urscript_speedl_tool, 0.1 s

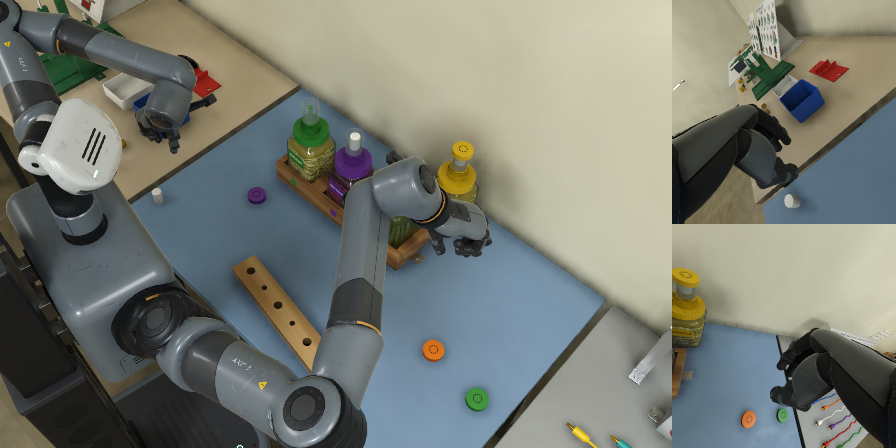R 211 933 639, 0 100 -1, 99 0 14, 26, tips 17 26 124, 25 68 124, 6 68 125, -13 40 66. L -351 1081 1012, 1 100 0, 63 0 -77, 30, tips 17 -23 124, 26 -70 125, 6 -70 124, -13 -40 66. Base. Camera 1207, 1 81 59, 100 -1 0

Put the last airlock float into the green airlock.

speedl(in_tool([-0.130, 0.015, 0.026, 0.00, 0.02, 0.26]), a=5) # right
rq_move(187) # right
set_thumb([0.000, 0.000, 0.000]) # right
set_index([0.000, 0.000, 0.000]) # right
set_middle([0.000, 0.000, 0.000]) # right
set_ring([0.000, 0.000, 0.000]) # right
speedl(in_tool([-0.075, 0.038, 0.081, -0.02, -0.01, -0.38]), a=5) # left
rq_move(175) # left
set_thumb([0.000, 0.000, 0.000]) # left
set_index([0.000, 0.000, 0.000]) # left
set_middle([0.000, 0.000, 0.000]) # left
set_ring([0.000, 0.000, 0.000]) # left
set_base([0.000, 0.000, 0.00])
